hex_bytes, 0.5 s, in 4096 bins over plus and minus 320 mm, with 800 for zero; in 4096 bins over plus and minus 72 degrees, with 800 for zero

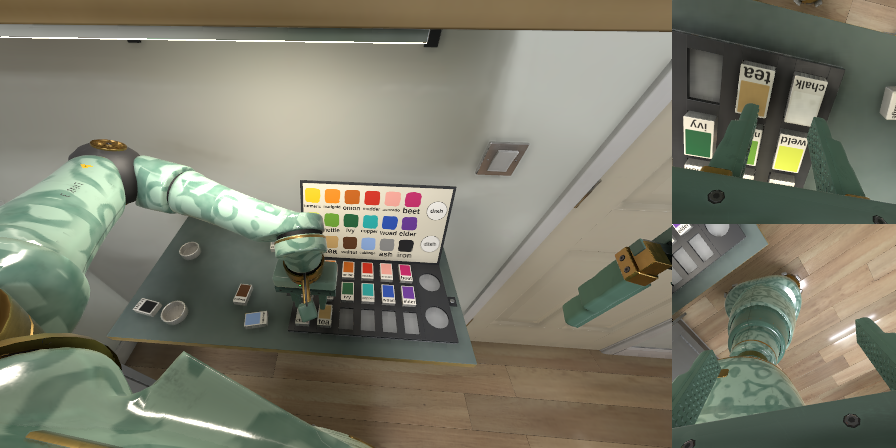R 274 219 77, 0 100 0, 91 0 -41, 110. L -54 499 253, 0 100 0, -100 1 8, 41. Base. Head 24 46. Camera 564, 0 72 69, 100 0 0

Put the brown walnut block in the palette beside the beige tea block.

80080080080080080000076AB0D7F57FE7FE83FA0B800800800800800
